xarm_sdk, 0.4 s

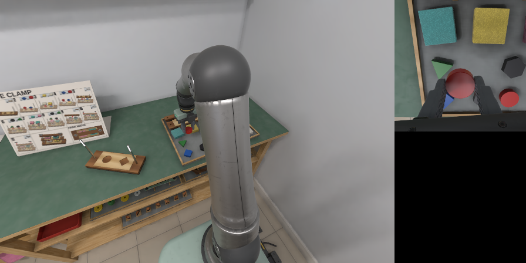R 518 -53 864, 0 0 -100, 12 -99 0, 38. Base. Camera 7 118 1393, 64 -28 -72, -39 -92 0
arm.set_servo_cartesian([518.0, -53.2, 864.5, 179.8, -0.2, 6.7])
arm.set_gripper_position(293)
base.move(0.0, 0.0, 0.0)

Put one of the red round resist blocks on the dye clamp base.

arm.set_servo_cartesian([525.6, 34.0, 903.9, 180.4, 0.0, 18.1])
arm.set_gripper_position(231)
base.move(0.0, 0.2, 0.0)
